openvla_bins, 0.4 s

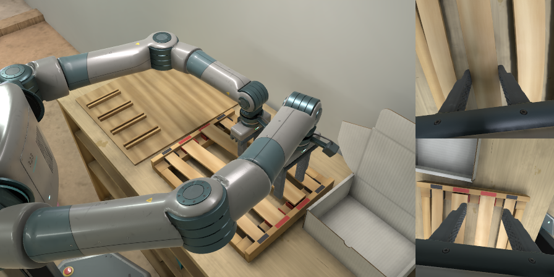R 214 121 1019, 5 70 71, -76 49 -43, 72. L 137 62 1273, 5 70 72, -76 49 -43, 52. Base. Camera 1033, -5 -70 -72

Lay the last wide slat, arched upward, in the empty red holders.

128 128 128 128 128 128 143 129 135 134 128 128 128 84 128 128 128
